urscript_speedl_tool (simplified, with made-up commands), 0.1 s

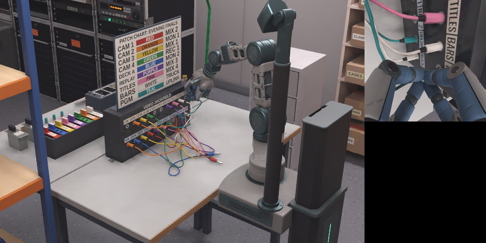R 51 987 2359, -42 83 36, 0 -39 92, 4, tips 0 -15 155, 9 0 153, 0 8 153, -14 0 155. Base. Camera 2016, 0 43 90, 100 0 0

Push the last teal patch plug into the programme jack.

speedl(in_tool([0.009, 0.008, 0.008, 0.00, 0.00, 0.00]), a=5)
rq_move(255)
set_thumb([0.000, 0.000, 0.000])
set_index([0.000, 0.000, 0.000])
set_middle([0.000, 0.000, 0.000])
set_ring([0.000, 0.000, 0.000])
set_base([0.000, 0.000, 0.00])
